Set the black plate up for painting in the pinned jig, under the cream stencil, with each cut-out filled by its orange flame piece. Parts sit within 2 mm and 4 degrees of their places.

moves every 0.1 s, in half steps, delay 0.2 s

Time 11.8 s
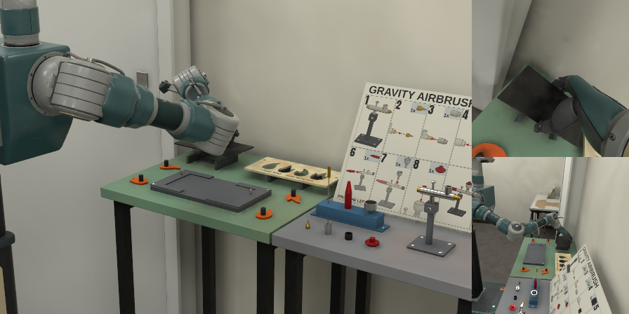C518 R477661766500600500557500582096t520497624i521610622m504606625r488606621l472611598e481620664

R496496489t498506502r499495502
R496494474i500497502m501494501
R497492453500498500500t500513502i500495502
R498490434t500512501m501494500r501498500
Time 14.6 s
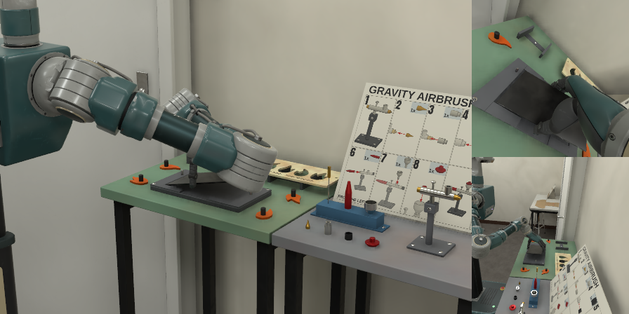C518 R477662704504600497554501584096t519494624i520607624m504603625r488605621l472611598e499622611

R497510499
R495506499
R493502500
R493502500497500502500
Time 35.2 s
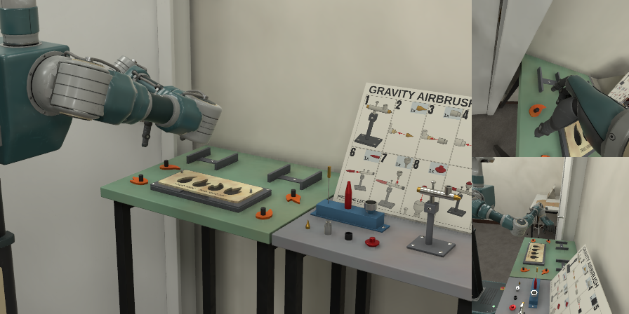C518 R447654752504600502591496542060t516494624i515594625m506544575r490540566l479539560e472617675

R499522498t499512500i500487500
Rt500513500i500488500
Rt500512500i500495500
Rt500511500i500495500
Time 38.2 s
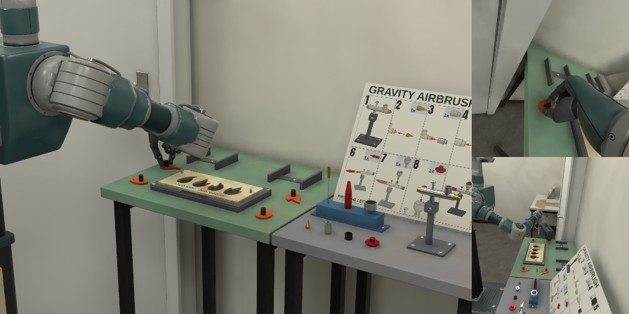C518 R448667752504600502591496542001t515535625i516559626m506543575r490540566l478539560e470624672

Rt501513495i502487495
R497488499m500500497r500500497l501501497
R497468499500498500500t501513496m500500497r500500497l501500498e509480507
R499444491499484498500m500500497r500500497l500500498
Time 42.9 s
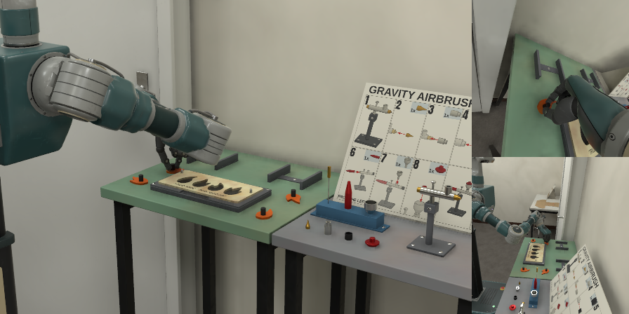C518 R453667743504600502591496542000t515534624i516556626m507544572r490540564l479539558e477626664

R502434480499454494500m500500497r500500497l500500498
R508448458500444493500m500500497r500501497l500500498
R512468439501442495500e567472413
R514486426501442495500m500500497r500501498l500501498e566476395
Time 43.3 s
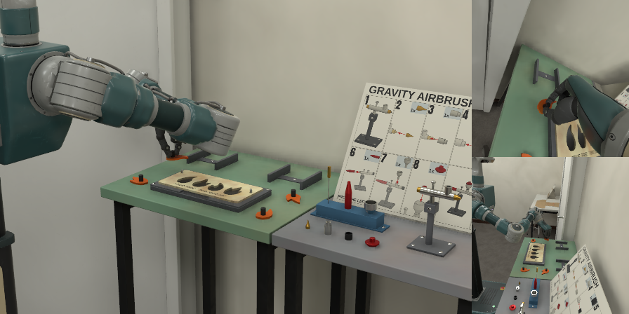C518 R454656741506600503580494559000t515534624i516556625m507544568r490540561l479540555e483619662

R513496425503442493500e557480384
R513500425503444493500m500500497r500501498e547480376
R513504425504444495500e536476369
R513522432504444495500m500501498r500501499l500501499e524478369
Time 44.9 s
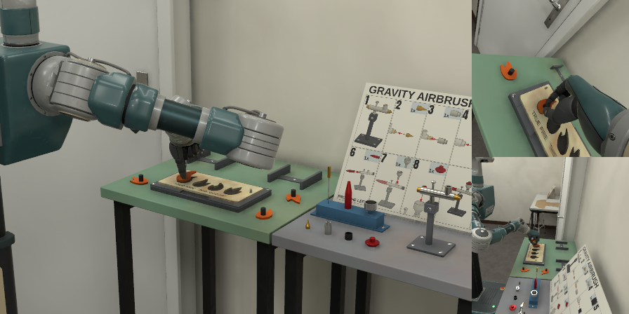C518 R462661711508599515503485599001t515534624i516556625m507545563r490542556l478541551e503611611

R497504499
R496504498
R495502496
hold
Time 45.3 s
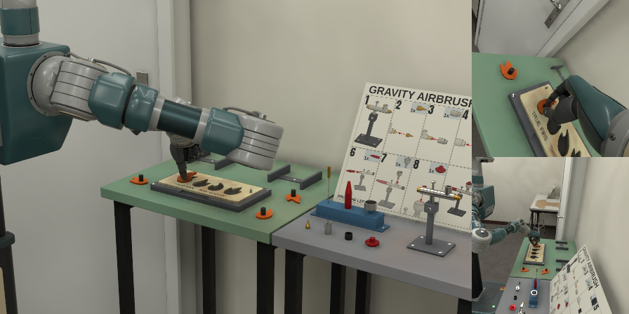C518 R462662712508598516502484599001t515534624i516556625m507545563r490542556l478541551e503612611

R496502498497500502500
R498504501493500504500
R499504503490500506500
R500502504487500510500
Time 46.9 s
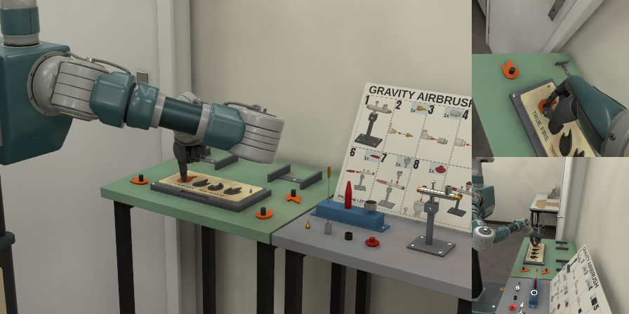C518 R462663712500600504503496600003t515533624i516558626m507545563r490542556l478541551e503609615

Rt500490500i499511500r500497503l500499504
Rt500493500m500499507r500498506l500499503
Rm500499504l501499506
Rm499499508r500500503l501499504
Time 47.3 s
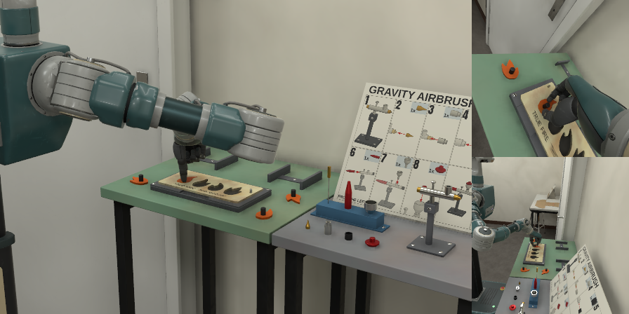C518 R462663712500600504503496600012t515528624i516565626m507545564r490541557l478541552e503609615

Rr500500502l501499504
R497496499r500500502l500500502
R497480499500494500500r500500502
R494464501500488500500r500500502l500500501
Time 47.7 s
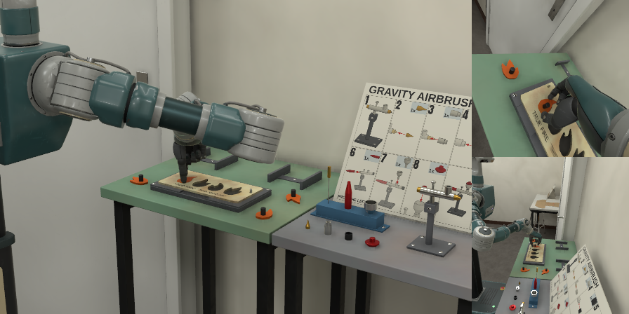C518 R462663712500600504503496600018t515524624i515570626m506543572r490540563l479539558e503609615

R475454508500478500500m500500501r500500502
R455454515500468500500
R439470523500464500500e502480543
R430488528500464500500
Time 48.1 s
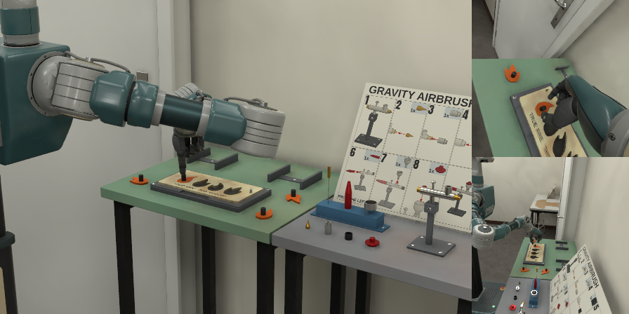C518 R460657713500600504493496600018t515524624i515570626m506543574r490540565l479539560e504606616

R426498528500462500500
R425502526500462500500
R430512523500464500500
R439524523500466500500
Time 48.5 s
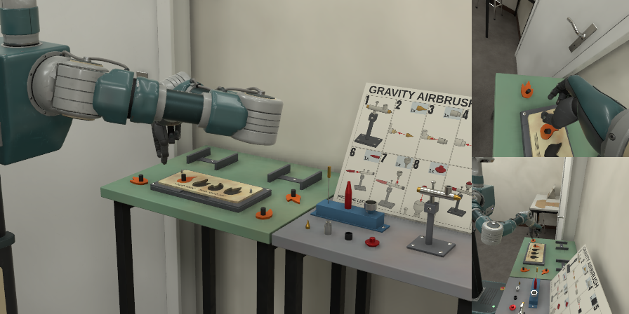C518 R446653718499600504466496594018t515524624i515570626m506543574r490540566l479539560e504604627

R462532514500476500500
R484530505501488502500
R495518499501496502500
hold
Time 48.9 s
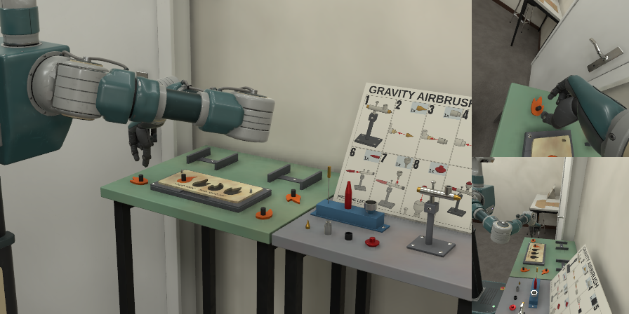C518 R434658722498600503444497583018t515524624i515570626m506543574r490540566l479539560e500607638

hold
hold
hold
R497508499
R497518499
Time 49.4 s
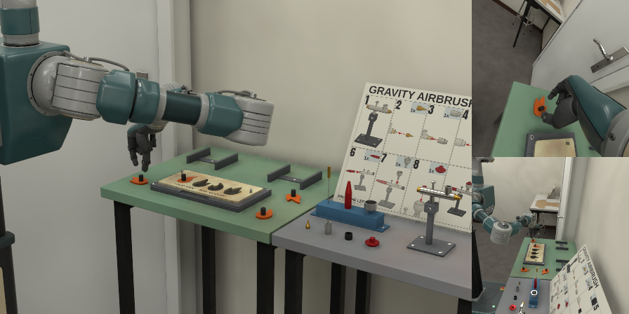C518 R434660722497600503443496582018t515524624i515570626m506543574r490540566l479539560e500608638

R497526499
R498530501e498508501
R498526501
R497516499
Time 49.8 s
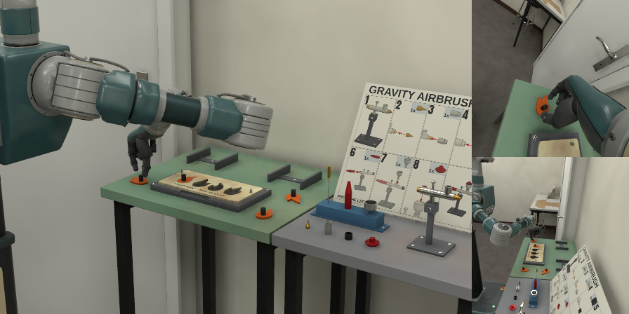C518 R433664722497600503443496582018t515524624i515570626m506543574r490540566l479539560e500610637

hold
R499502498
hold
hold
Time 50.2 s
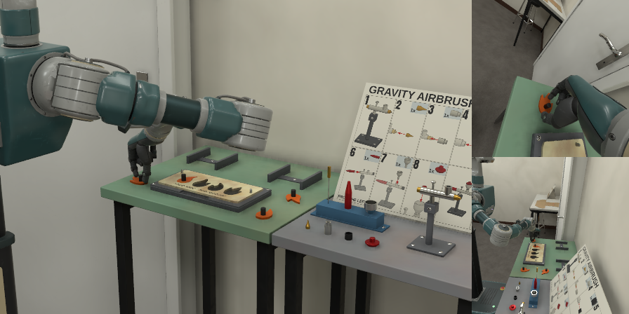C518 R434667722497600503443496582018t515524624i515570626m506543574r490540566l479539560e499611638

Rt500502500i500496500
Rt500505500i500494500
Ri500494500
Rt500504500i500493499
Rt500504500i500493500
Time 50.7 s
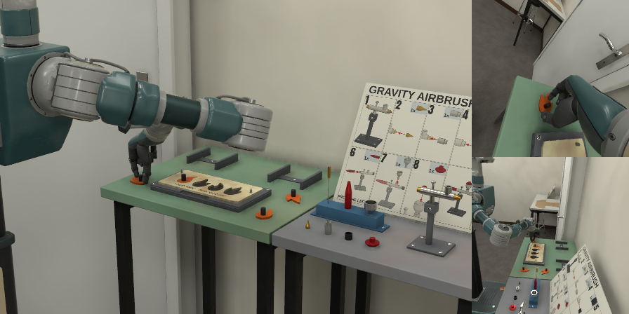C518 R434667722497600503443496582016t515525624i516568626m506543574r490540566l479539560e499611637

Rt500504500i500494500
Rt500504500i501495500
Rt500504500i501494500
Rt500504500i501494500
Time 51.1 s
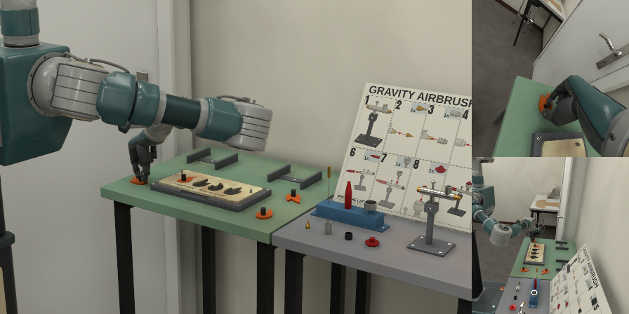C518 R434667722497600503443496582005t515531624i516559626m506543574r490540566l479539560e499611637

Rt500503499i500496498
Rt500507497i501492496m500500498r500501498l500500498
Rt501513495i502488494m500500497r500500497l501500497
R497496499m500500497
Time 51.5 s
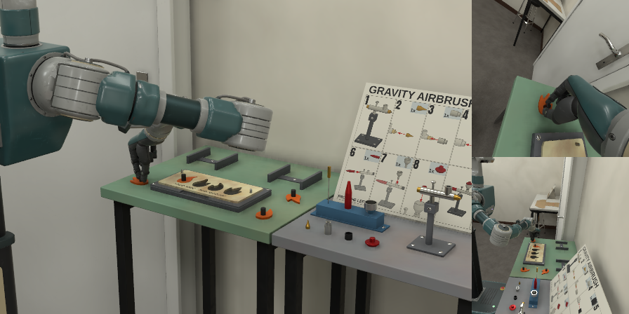C518 R434667722497600503443496582002t515533625i516556627m506543574r490540566l479539560e499611637

R497476499m500500497r500500497l501501497
R499452498500504500500t502512497m500500497r500500497
R516432488503524501500m500500497l500500498
R538426475504546502500m500500497r500500497l500500498
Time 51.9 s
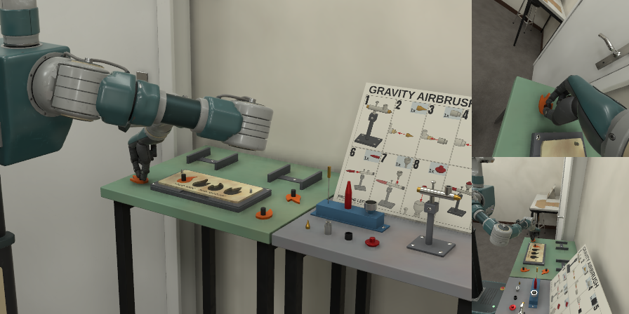C518 R434665722497600503443496582001t515534624i516555625m506543571r491540563l479539557e500610637

R564450459504556502500
R583482448505560501500m500500497r500501497l500501498
R592498443505560501500
R592500443505560501500m500500497r499501498l500501498e501494401
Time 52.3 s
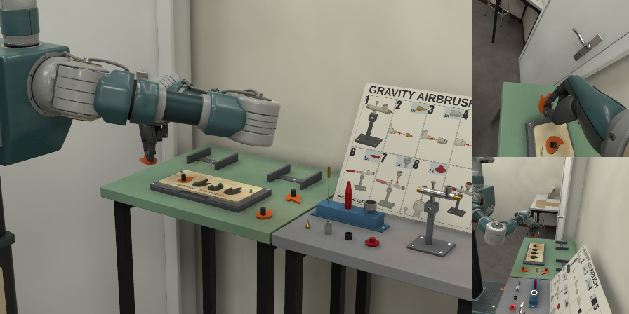C518 R442652717497600507469493595001t515534624i516555625m506544568r491540559l479540554e503606627

R591502446504560500500
R589502447506560499500m500501498r499501499l500501499
R590500444505560497500
R590502444505560497500
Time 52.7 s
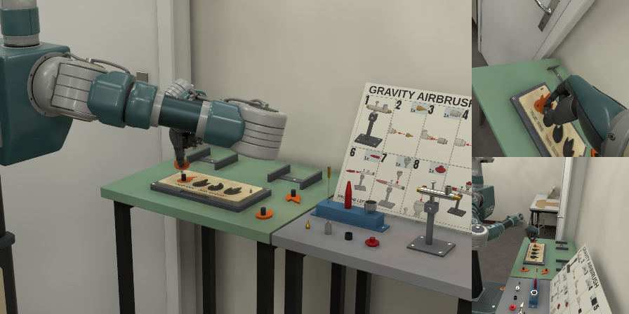C518 R463652705500599512514488598001t515534624i516555625m506544564r490541557l478541552e504605605

R583518448505556497500m500500499r500502499
R571536455502548496500e490498464
R543542474501528497500
R514538492
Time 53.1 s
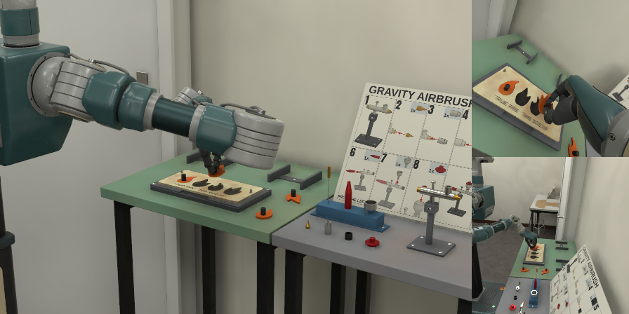C518 R484653694507599515555483582001t515534624i516555625m506545563r490542556l478542551e502605591

R499522498
hold
hold
hold
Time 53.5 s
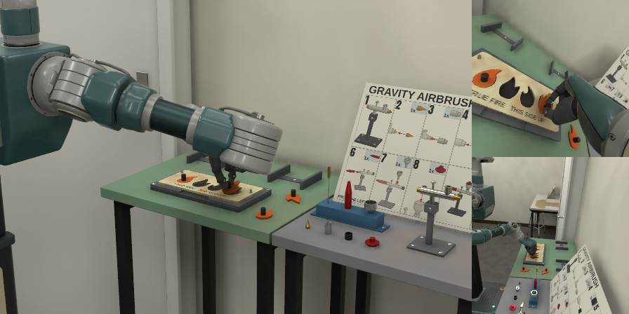C518 R490661691510598515565483574001t515534624i516555625m506545563r490543556l478542551e501606589

R503500501
R505502501502500499500
R505502501
R500502500
R496504500
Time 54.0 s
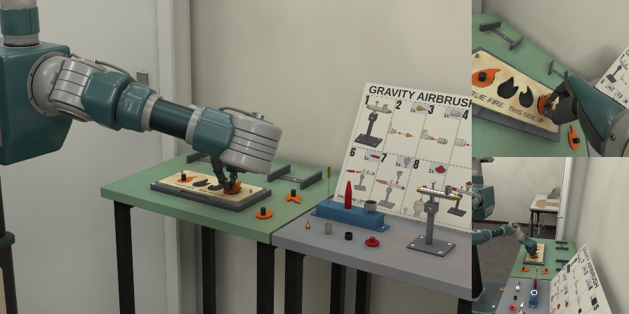C518 R491661691510598515565482574001t515534624i516555625m506545563r490543556l478542551e501606589

R495504499
R495502496
R494502494
hold
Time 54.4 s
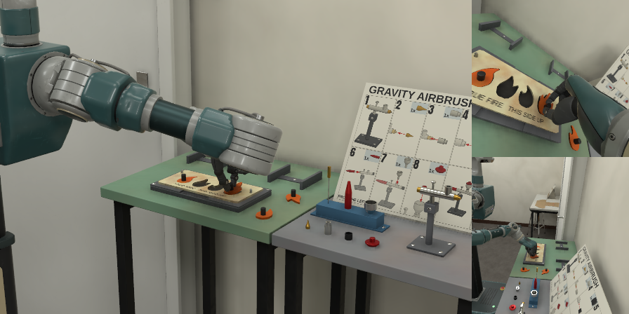C518 R491662691510598515564482574001t515534624i516555625m506545563r490543556l478542551e501606589

R497504499498500501500
R498504501493502504500
R499504503488502507500
R500504504487500510500
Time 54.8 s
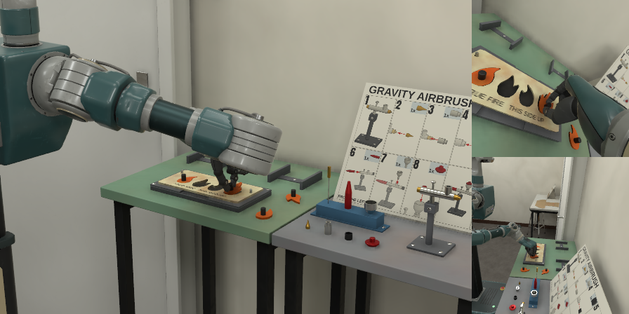C518 R491662691510598515564482574001t515535624i516557625m506545563r490543556l478542551e500606588

R502504503486500511500
R499502503490500506500
hold
hold
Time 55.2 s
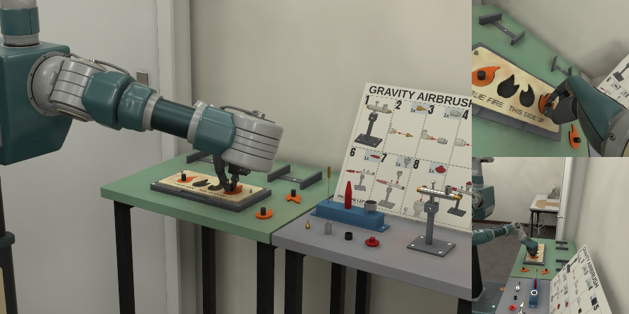C518 R491663691504600506566493575001t515535624i516556625m506545563r490543556l478542551e502606592

R497496499505500497500
R495490499511500491500
R488488496514500489500
R484492496514500489500
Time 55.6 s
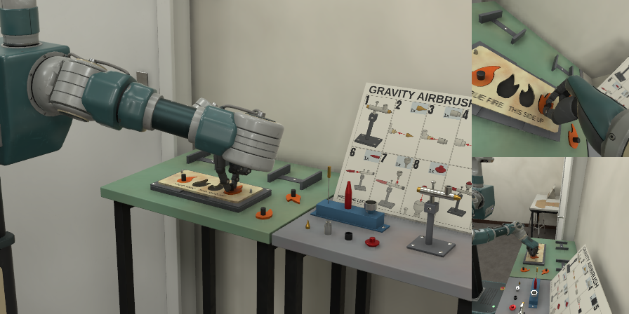C518 R491662691504600505566493575001t515535624i516556625m506545563r490543556l478542551e502606592

R486496497509500492500
R493498500
hold
hold
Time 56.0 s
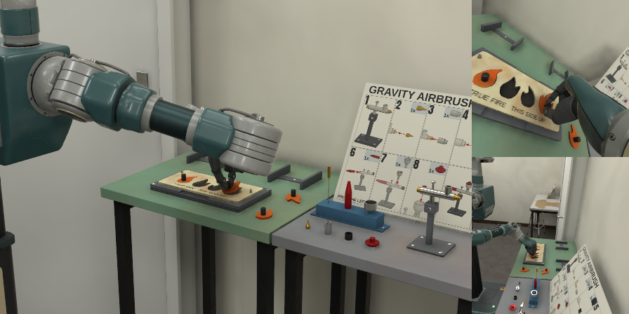C518 R489661691511598515565482574001t515535624i516556625m506545563r490543556l478542551e501607589

hold
hold
R504500500505492504500
R511502498507488508500
R508504498505492504500
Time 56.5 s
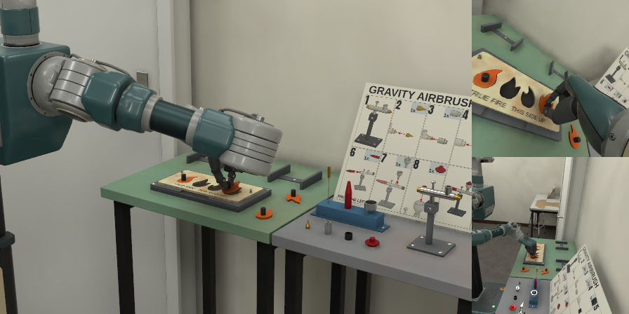C518 R489661691511598515565482574001t515535624i516556625m506545563r490543556l478542551e501607589

hold
R498504501
R497504499
R495502496
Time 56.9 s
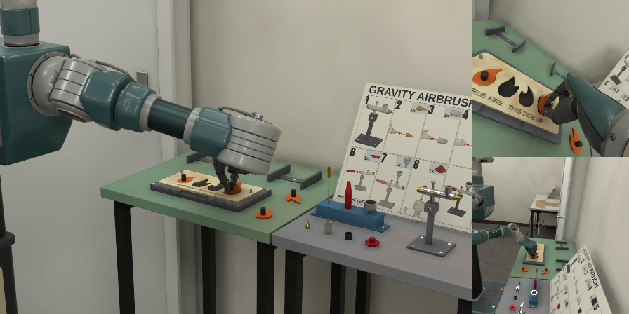C518 R491661691507598519561481577001t515535624i516556625m506545563r490543556l478542551e500605585

R493500497
R495502499
R497502499498500504500
R498502501494500506500
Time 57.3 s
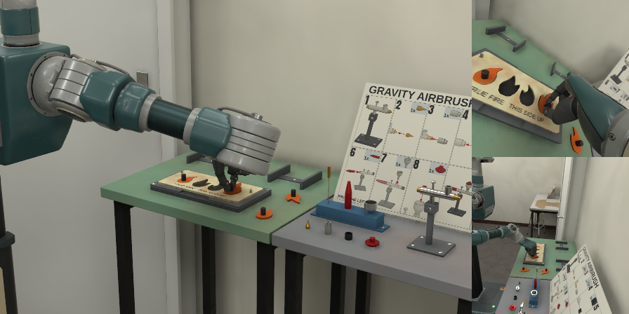C518 R491662690507598519561481577001t515535624i516556625m506545563r490543556l478542551e500605585

R500502504490500506500
R501502506486500508500
R501500506486500511500
hold
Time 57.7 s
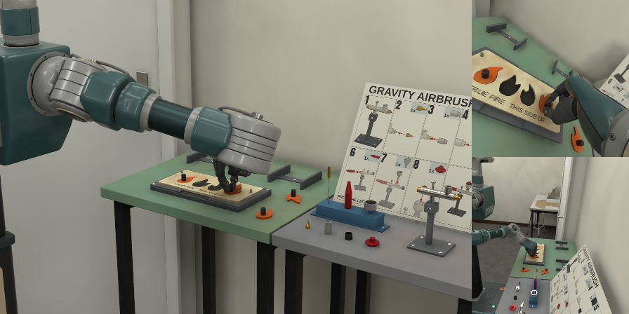C518 R491663691503599514562487578001t516535624i516556625m506545563r490543556l478542551e500605587

R498498501497500502500
hold
hold
R497500499t500508497i501490497
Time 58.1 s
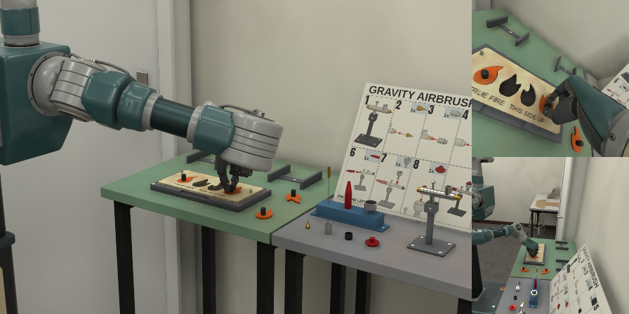C518 R491663691498600507562495578001t516535624i516556625m506545563r490543556l478542551e501605589

Rt500503499i500497499
Rt500499500i500501500
Ri500502500
Rt500498500i500502500
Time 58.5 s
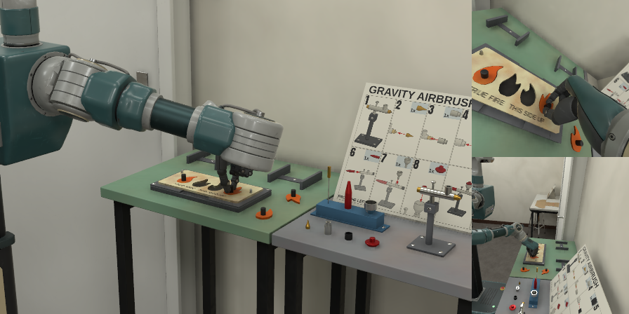C518 R491663691498600507562495578002t515534624i516557625m506545563r490543556l478542551e501605589

Ri500502500
Rt500494500i499506500m500500502r500499501l500499501
Rt500491500i499510500r500499502l500500503
Rt500493500i499509500m500499507r500498506l501498505
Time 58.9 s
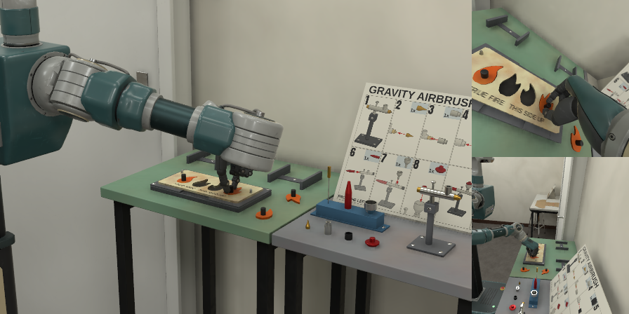C518 R491663691498600507562495578005t515532624i516559625m506545563r490543556l478542551e501605589

Rm500499504r500499504l500499503
Rm500498505r500499507l501498504
Rm500499504r500499505l501499504
R498496501r500499503l501499503
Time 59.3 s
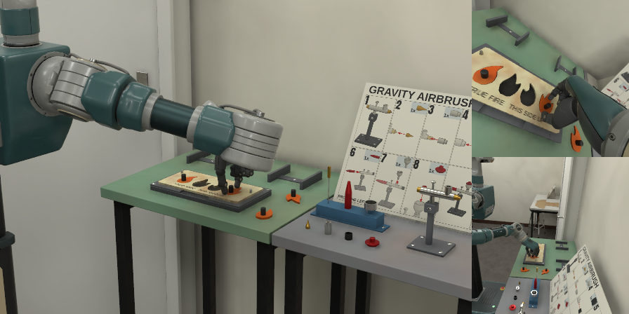C518 R491663691498600507562495578017t515524624i515569626m506544568r490541561l478540556e501605589

R499476498m500500502r500500502
R502456492499502498500m500501502r500500501l500500501
R518450468498506497500
R536456443496508498500
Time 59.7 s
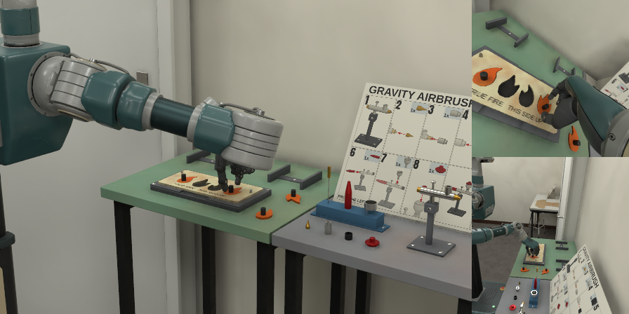C518 R492660691499600507562495578017t515524624i515570626m506542572r490540566l479539559e501604589

R548474425496508498500m500501501
R553492417496510498500
R554510419496510498500m500500501
R547522427496508498500
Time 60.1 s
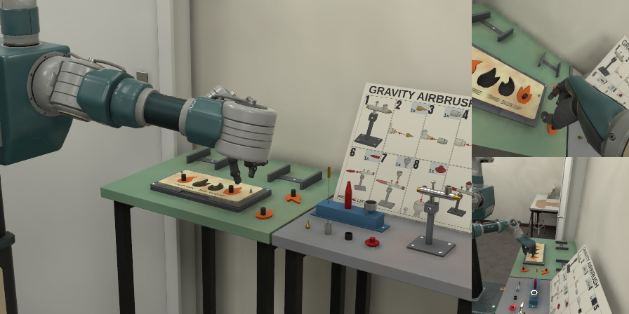C518 R501653678501600505567496574018t515524624i515570626m506543574r490540566l479539560e498596578

R529530455499506498500
R510532482
R501520497
hold
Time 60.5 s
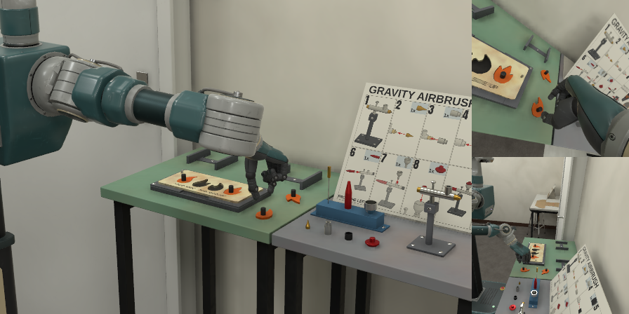C518 R509657665502600503570496571018t515524624i515570626m506543574r490540566l479539560e492590566

R496500500
hold
hold
R496506500
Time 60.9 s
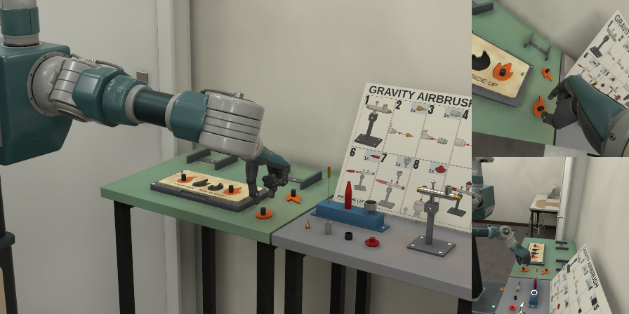C518 R510660665502600503571496571018t515524624i515570626m506543574r490540566l479539560e492590566

R496514500
R496524500
R496530500
R497526499499500498500
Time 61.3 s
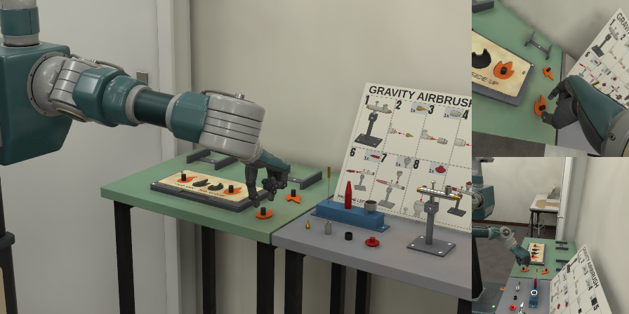C518 R510662665503600503571496571018t515524624i515570626m506543574r490540566l479539560e492591566

R497516499
R497506502
hold
R497498499
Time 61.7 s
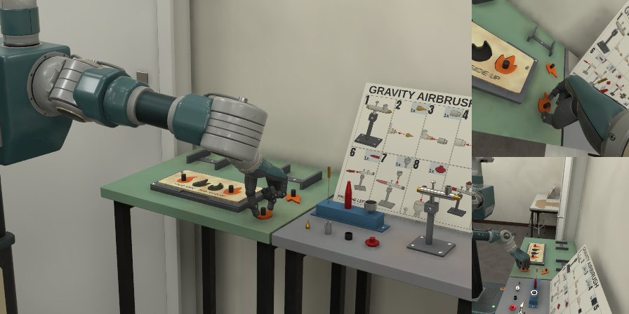C518 R509667665503600503571496571018t515524624i515570626m506543574r490540566l479539560e493593568

hold
Rt500502500i500496500
Rt500504500i500494500
Ri500494500
Rt500504501i501494500
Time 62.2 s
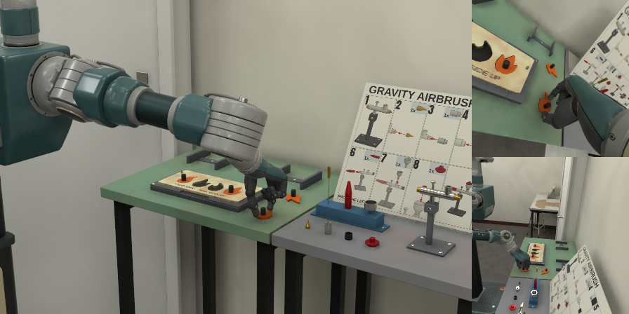C518 R509667665503600503571496571016t515525624i515568626m506543574r490540566l479539560e493593568

Rt500503500i501494500
Rt500504500i501494500
Rt500505500i500494500
Ri501494500
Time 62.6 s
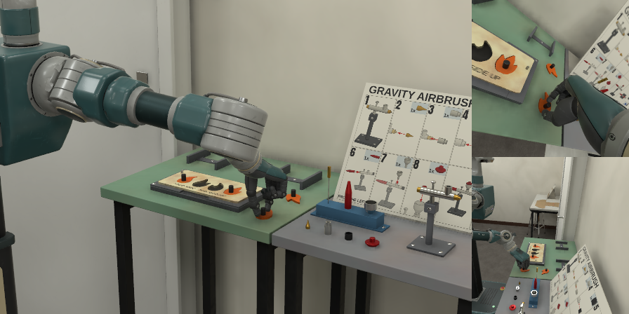C518 R509667665503600503571496571007t515529624i516560626m506543574r490540566l479539560e493593568

Rt500505500i501494500
Rt500503499i501496499
Rt501508497i501491496m500500498r500500498l500500498
Rt501512496i502487494m500500497r500500497l501500497
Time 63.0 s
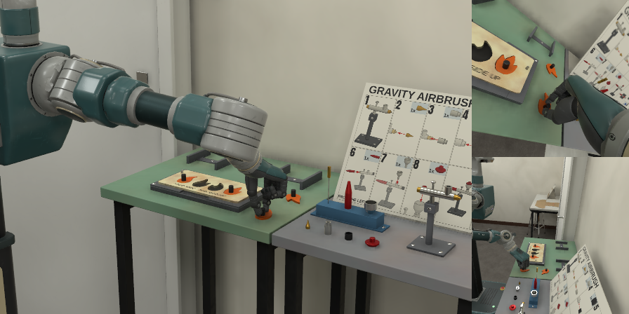C518 R509667665503600503571496571002t515532625i517556627m506543574r490540566l479539560e493593568

R497496499t502515495m500500497r500500497
R497478499t501515496i502487495m500500497r500500497l501501497
R495456503m500500497r500500497
R487436513502498499500m500500497r500500497l500500498
